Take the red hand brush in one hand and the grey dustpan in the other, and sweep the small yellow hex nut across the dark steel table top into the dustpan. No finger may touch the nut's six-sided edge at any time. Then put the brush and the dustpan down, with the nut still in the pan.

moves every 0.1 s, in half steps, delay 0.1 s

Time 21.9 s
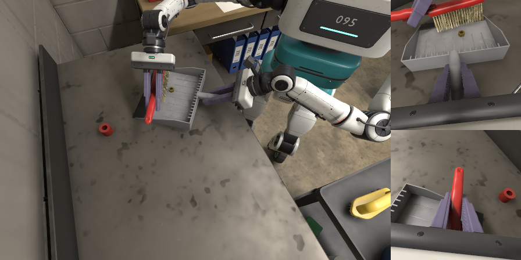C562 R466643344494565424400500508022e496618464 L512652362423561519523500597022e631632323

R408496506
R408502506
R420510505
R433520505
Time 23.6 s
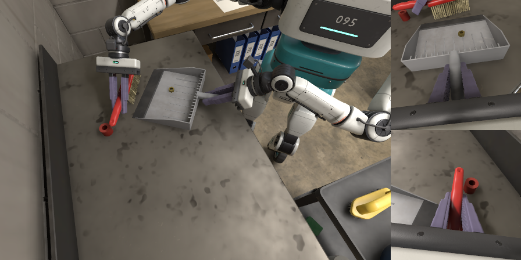C562 R438650345494565424400500508022e489608456 L512652362423561519523500597022e631632323

R500500500500500500538 L500504500499498502538
L500500500500500500500
hold
hold
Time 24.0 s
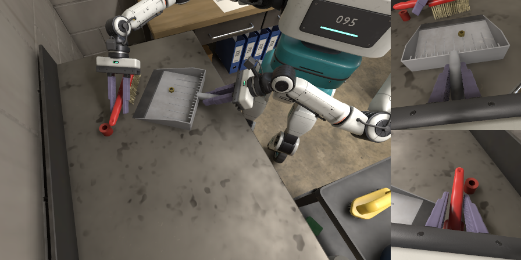C562 R438650345494564424400500508043e489609456 L512653362422560519523500597022e632633323

hold
hold
L501500498
R502490505 L508492497
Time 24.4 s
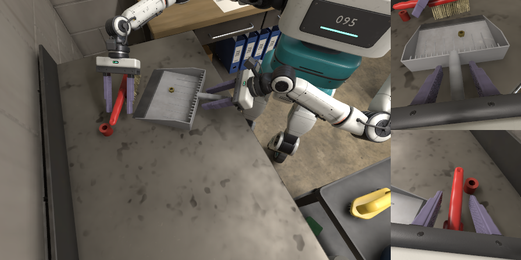C562 R438650345494565424400500508060e489608456 L512653362422560519523500597060e632633323

R503478513 L514478498
R503458526 L525458495
R501440534 L536442491
R503424539 L543426490
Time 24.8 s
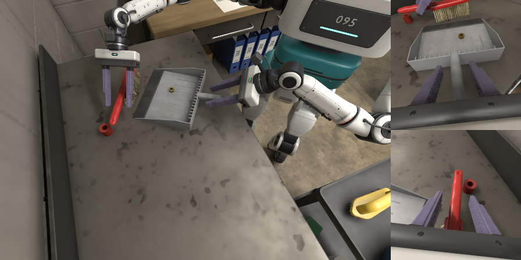C562 R439641350494564424400500508060e491611458 L517644360422560519523500597060e635630319

R504414542 L545416491
R503416539 L540420491
R502426532 L533428492
R503446521 L521448495
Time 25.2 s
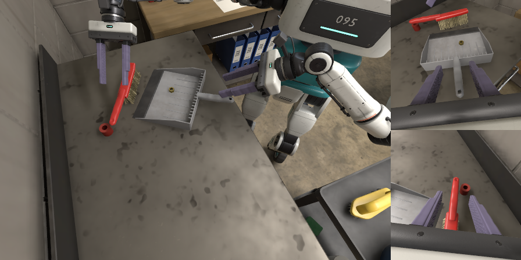C562 R439626358494564424400500508060e491611460 L525629359422560519523500597060e637625315

R503466513 L513468497
R500484504 L505484498
hold
L500500500
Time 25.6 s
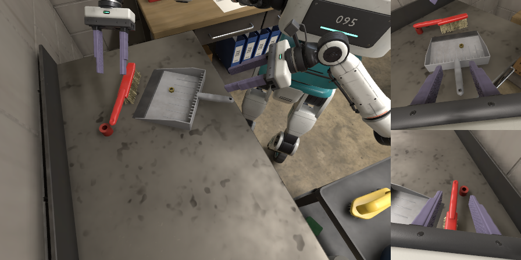C562 R439619361494565424400500508060e491610459 L528623358422560519523500597060e637620313

R500500500
hold
hold
hold
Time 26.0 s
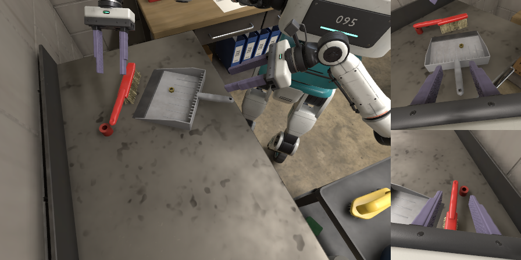C562 R439619361494565424400500508060e491610459 L528623358422560519523500597060e637620313

hold
hold
hold
hold
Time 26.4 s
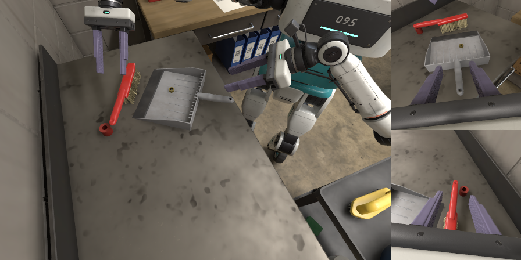C562 R439619361494565424400500508060e491610459 L528623358422560519523500597060e637620313

done
